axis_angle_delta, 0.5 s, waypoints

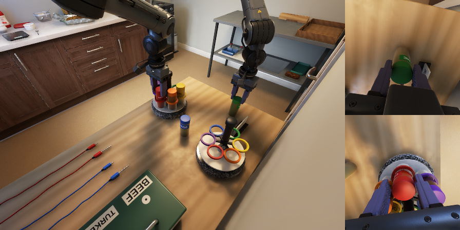R 272 -17 145, 0 0 -100, -100 0 0, 48. L 541 238 100, 0 0 -100, 100 0 0, 40. Base. Camera 738 -401 579, -50 50 -70, 71 70 -1

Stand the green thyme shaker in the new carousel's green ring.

right position: 4.3 -0.3 6.0; rotation: 0.01 -0.02 1.00 7.0; gripper: 5.4
left position: -6.0 -1.1 5.2; rotation: 0.00 -0.06 1.00 2.9; gripper: 3.0
base: 0.0 0.0 0.0
